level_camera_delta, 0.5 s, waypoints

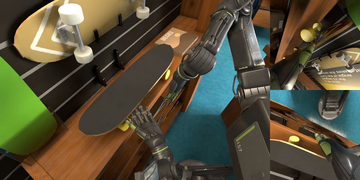R 106 476 457, -60 43 68, 28 91 -32, 29, tips 55 104 74, 27 143 97, 5 153 101, -18 145 98, -40 123 85. L 5 467 286, -21 -83 51, 40 -55 -73, 28, tips 57 -104 73, 26 -142 99, 4 -151 105, -17 -142 101, -40 -123 85. Camera 616, -2 77 63, 100 3 0

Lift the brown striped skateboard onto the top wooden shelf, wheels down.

R517500496496511497499t500501499i500500500m500499501r500500500l500499500 L514520493501500502502t500501503i501502501m500496494r500497496l500500500
